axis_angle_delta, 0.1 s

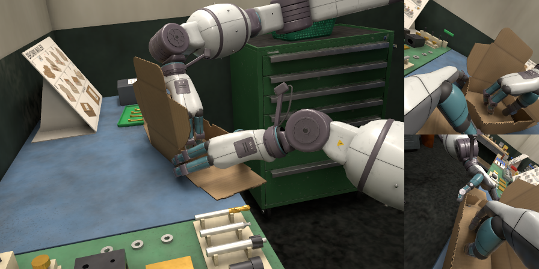R 877 15 877, 3 -16 -99, -18 97 -16, 38, tips 21 29 154, 30 87 154, 5 87 154. L 840 122 881, 41 -77 -48, -88 -47 0, 119, tips 21 19 147, 30 -137 147, 6 -139 147. Base. Camera 848 883 1243, 0 -93 -38, -100 3 -9

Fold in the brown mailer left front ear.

right position: 0.0 0.1 -0.8; rotation: -0.95 -0.29 -0.14 0.6; gripper: 4.5; thumb: 0.0 0.0 0.0; index: 0.0 1.4 0.2; middle: 0.0 0.0 0.0
left position: 0.1 0.0 -0.2; rotation: 0.01 0.43 -0.90 0.2; thumb: -0.1 0.2 0.0; index: 0.0 0.0 0.1; middle: 0.0 -0.1 0.1
